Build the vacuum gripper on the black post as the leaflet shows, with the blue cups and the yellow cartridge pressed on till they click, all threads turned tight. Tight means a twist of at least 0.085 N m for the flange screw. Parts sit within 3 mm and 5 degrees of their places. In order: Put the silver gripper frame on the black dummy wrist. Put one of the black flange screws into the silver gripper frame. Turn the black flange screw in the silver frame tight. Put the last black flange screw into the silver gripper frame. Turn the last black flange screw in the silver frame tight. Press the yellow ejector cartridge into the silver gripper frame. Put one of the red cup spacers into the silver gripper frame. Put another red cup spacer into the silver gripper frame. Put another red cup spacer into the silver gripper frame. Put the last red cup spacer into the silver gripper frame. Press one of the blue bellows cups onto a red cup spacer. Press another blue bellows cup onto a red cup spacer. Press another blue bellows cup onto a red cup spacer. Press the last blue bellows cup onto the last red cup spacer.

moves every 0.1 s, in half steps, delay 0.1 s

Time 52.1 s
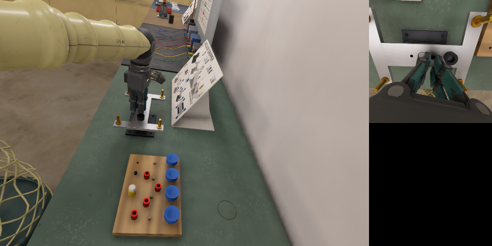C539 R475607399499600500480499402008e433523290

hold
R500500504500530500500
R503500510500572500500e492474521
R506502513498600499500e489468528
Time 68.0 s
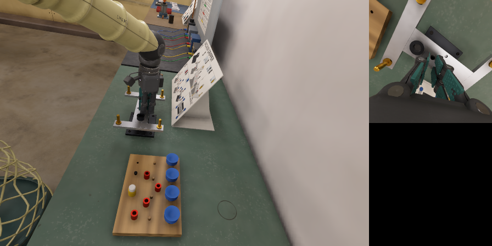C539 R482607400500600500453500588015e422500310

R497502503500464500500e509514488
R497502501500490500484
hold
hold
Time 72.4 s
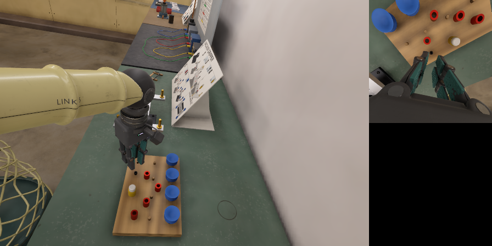C539 R482612343500600500431500427020e416523248

hold
hold
R500516500
R501534503498500499500
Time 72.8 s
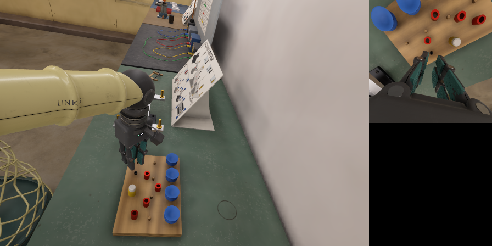C539 R482613343500600500432500427020e416523248

R502546501e513520505
R500544500
R498534499
R497520501
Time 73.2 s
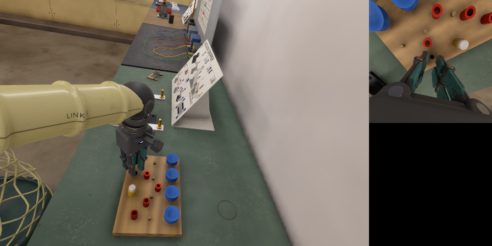C539 R482621343500600499432499427020e418527249

R499508502
hold
hold
R500500500500500500480
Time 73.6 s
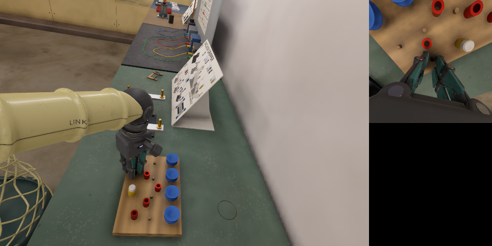C539 R482624343500600499432500427020e419528250

hold
hold
hold
hold
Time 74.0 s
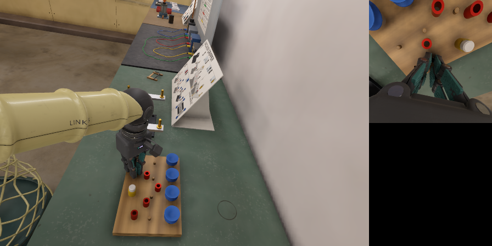C539 R482624343500600499432500427008e419528250

hold
R499482502
R499462504500496500500
R497440518500480500500e494484504
R496428539500462500500e502486516
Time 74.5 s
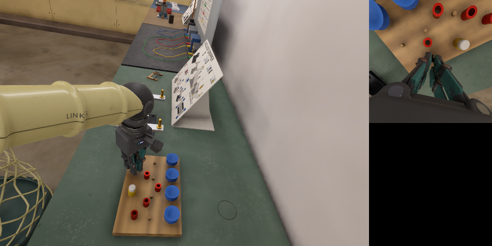C539 R482619344500600500434500425008e418526249

R495428564499452502500
R492436583499450502500
R490446595500450500500
R488454598502452501500e525488563
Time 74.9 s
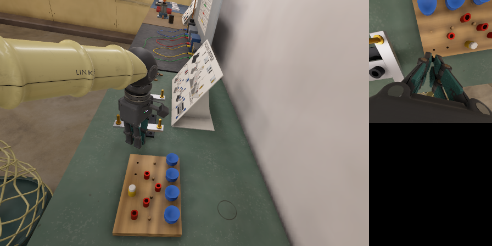C539 R481604358500600499464499407008e420521257

R487460600502452501500e527496568
R489468601502454501500e528498573
R487476606502452501500e528498579
R487482606500450500500e529502582
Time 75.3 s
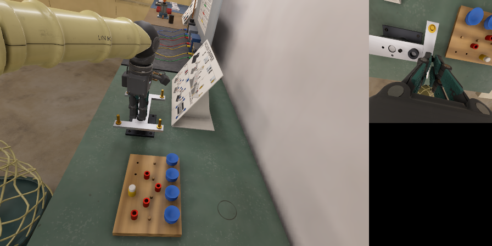C539 R479596380499600499500499400008e426519272

R487494606501448498500e528510584
R489506601503446499500e528518579
R490520582502450501500e524526565
R492530559502456501500
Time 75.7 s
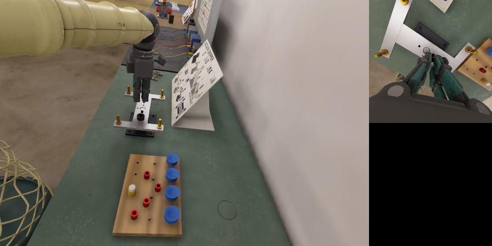C539 R476596402500600499538499408008e432521290

R496534533502468501500
R499528515503480499500
R499514504503490499500
R498504499
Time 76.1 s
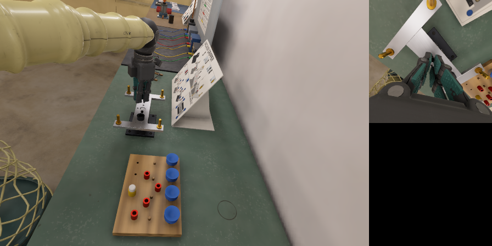C539 R476602408500600500557500418008e435526297

hold
hold
R500506500
R500514500498500499500
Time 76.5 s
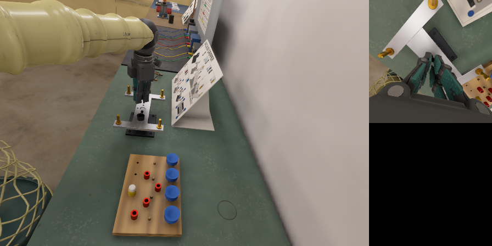C539 R476602408500600500557500418008e436526297

R499516502
R499512502
R500506500
R500504500
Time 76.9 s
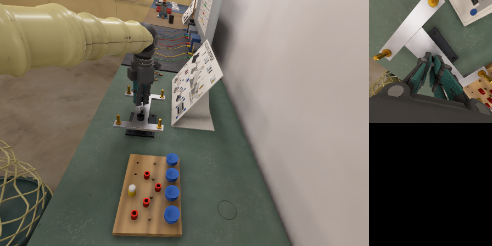C539 R475605408500600499558499418008e436527297

hold
hold
R500504500
R500510500
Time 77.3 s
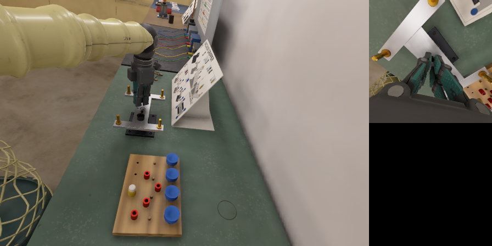C539 R475606408500600499557499418008e436527297

R500512500
R499510502500508500500e504510500
R499504504500544500500e500498504
R500504506500584500500
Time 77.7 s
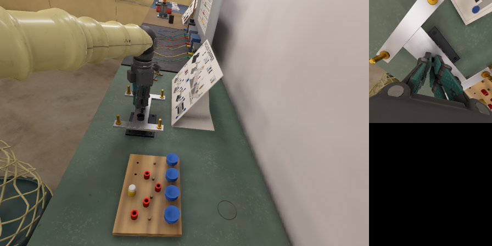C539 R475607409500600499552499415008e437528298

R499504508498602499500
R501504509498606499500e486466525
R503504510498610499500e486468525
R505504508498610499500e485466528
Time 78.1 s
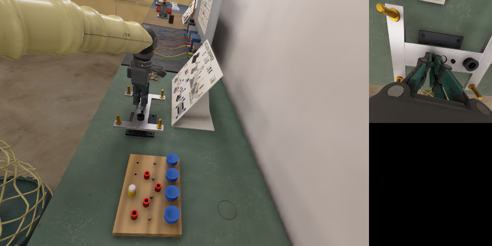C539 R475607411500600500480500402008e434522302

R508502507498612499500e483462532
R509502505498612499500e481460533
R511502504496612499500e478458535
R512502502496614499500e478460536
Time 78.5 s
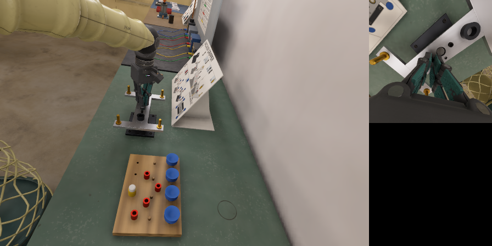C539 R476608413499600500415499448008e431514308

R511502500497614497500e475458538
R512502496497612497500e473458537
R511502494496612499500e472458541
R509500493496612499500e469458542
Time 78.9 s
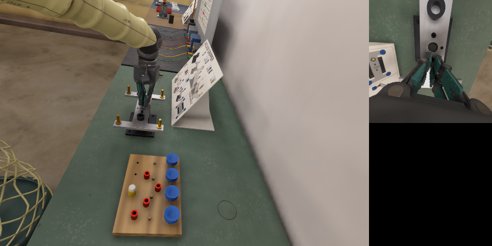C539 R479608413500600500404500528008e426506315

R508500490496612499500
R506500490496612499500
R504500489496612499500e462458548
R501500487496612499500
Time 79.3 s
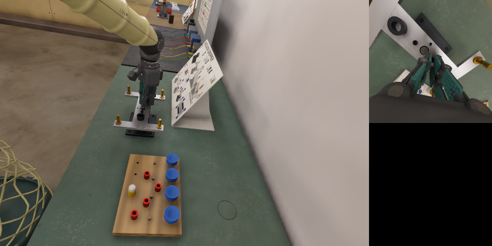C539 R481608412500600500457500590008e419497324

R499500487496610499500
R496498488496612499500e454464558
R494498489496612500500
R493498491497608501500
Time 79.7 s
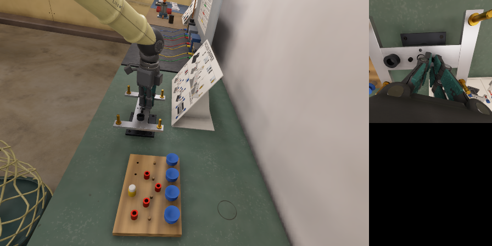C539 R481608409500600500538500593008e411489334

R493498495498574499500
hold
hold
R499498502499500502500
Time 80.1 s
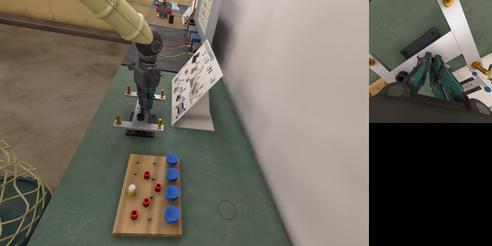C539 R480608408500600500573500568008e404485343

hold
hold
R497498501500500500510
R497498501500500500507
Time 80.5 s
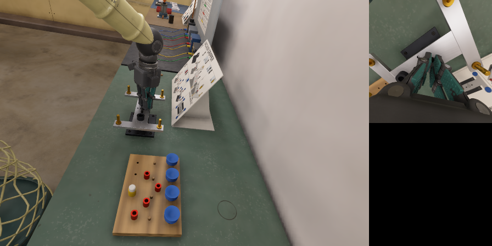C539 R480608408500600499573501568009e404485344

hold
hold
R502500501500496500500
R503498503500460500500
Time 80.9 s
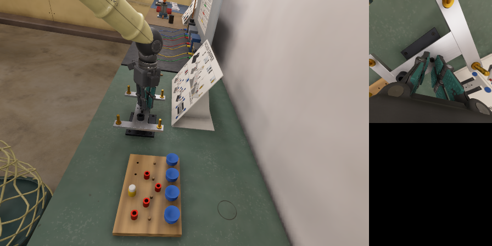C539 R480608408500600499573501568016e404485344

R506494507502412501500e540522445
R508496507501386503500e552534432
R505500508502380501500e552538436
R499502515502380501500e547540445
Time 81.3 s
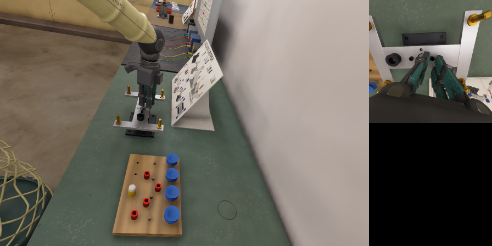C539 R481607409500600499516501599016e411489335

R496498516502382501500e543542450
R495500513502380501500e541544454
R493500508502380501500e539542455
R488500508500380500500e535544458
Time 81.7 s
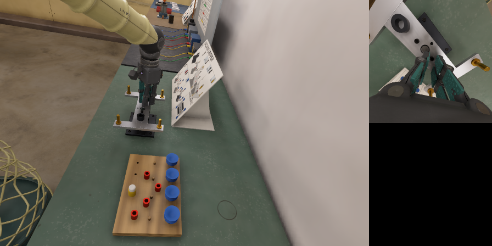C539 R480607412500600499433500574016e420498323

R486500508500382500500e532544461
R486502503501384503500e529542462
R487500499501384503500e526540461
R488502498502386501500e525542462
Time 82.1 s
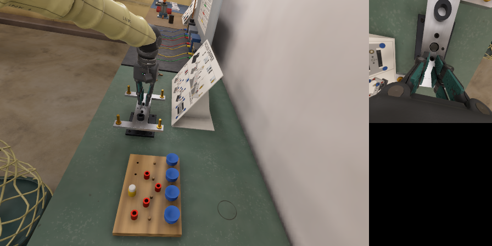C539 R478607413500600499400500494016e427507314

R487500495502386501500e522540464
R490500492502388501500e520538465
R491500490501390503500e518540469
R493500491499390502500e518540470
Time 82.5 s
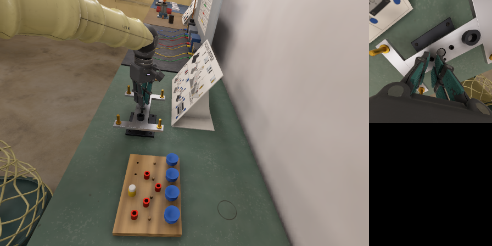C539 R475607412500600500438500421016e431515306

R495500490502392501500e517538472
R497502490502404501500e514534475
R500500494500446500500
R501500498500484500484
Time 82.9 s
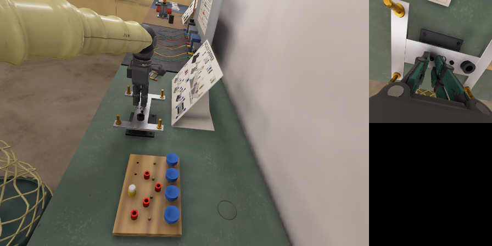C539 R475607410500600500506500400016e435523300

R499498502500498500500
hold
hold
R499500502500514500500
